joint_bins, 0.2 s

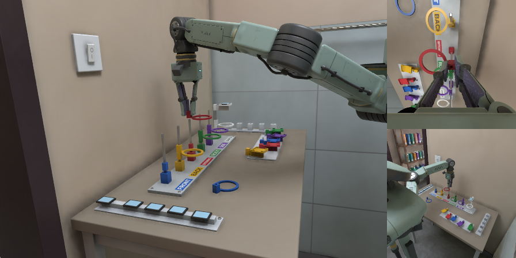R joints -55 114 82 78 68 102 -120, 769 122 179, 0 0 -100, 100 6 0, 13. Torso joints 610. Base. Camera 364 935 324, 42 -88 -22, -90 -42 -5

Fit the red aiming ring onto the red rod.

127 126 129 130 129 126 128 0 128 128 128 128
